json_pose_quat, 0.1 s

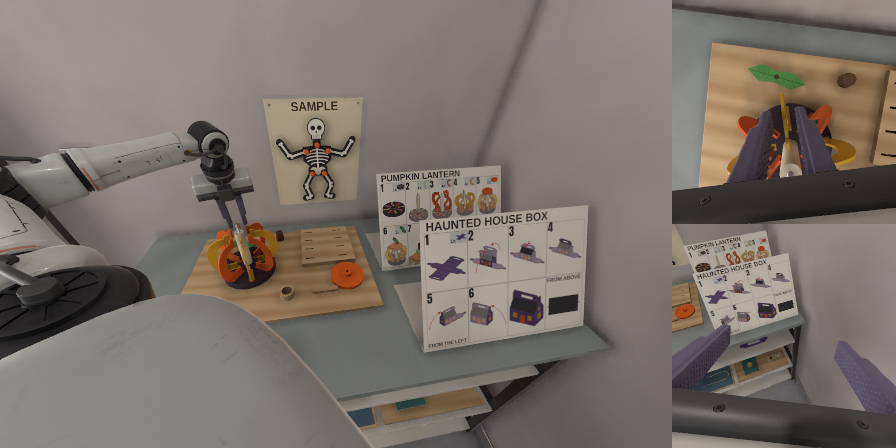R 311 -353 512, 69 45 -57, 48 -87 -12, 128. L 281 662 156, 8 24 -97, 95 -31 0, 28. Base. Head 47 36. Camera 129 65 537, 55 60 -58, 74 -68 0
{"right": {"position": [0.311, -0.353, 0.512], "rotation": [0.166, -0.864, -0.193, -0.434], "gripper": 0.128}, "left": {"position": [0.281, 0.662, 0.156], "rotation": [0.075, -0.802, -0.583, -0.106], "gripper": 0.028}, "base": [0.000, 0.000, 0.000], "head": [0.827, 0.624]}

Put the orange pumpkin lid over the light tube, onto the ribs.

{"left": {"position": [0.289, 0.650, 0.205], "rotation": [0.061, -0.830, -0.539, -0.130], "gripper": 0.050}}
